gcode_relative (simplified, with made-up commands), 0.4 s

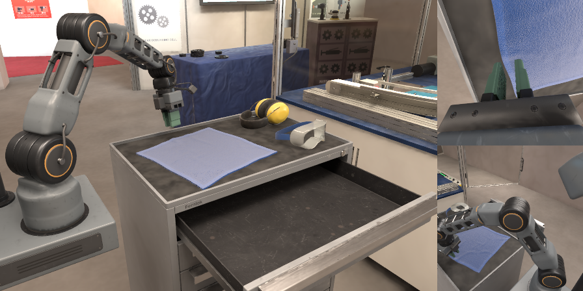R 493 215 1027, 4 -20 -98, 22 -95 21, 18. Camera -2 -878 1452, 48 78 -40, 85 -53 -2

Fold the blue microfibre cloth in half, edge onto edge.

G91 G1 X1.4 Y3.7 Z-46.7 A0.0 B-0.1 C-2.1 S17.6
